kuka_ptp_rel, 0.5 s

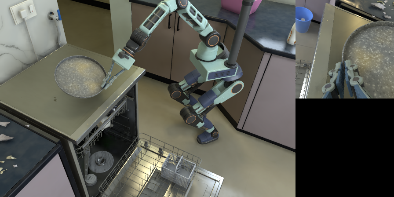R joints 0 41 42 74 126 -31 -11, 748 317 766, 69 29 -66, 71 -43 56, 4. Torso joints 142. Camera 814 1288 1539, -21 -71 -67, -96 27 1

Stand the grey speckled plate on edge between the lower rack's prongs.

PTP_REL {A1 -2.21, A2 -3.40, A3 -0.70, A4 7.81, A5 -7.44, A6 1.23, A7 -6.65}
GRIP(0.6)
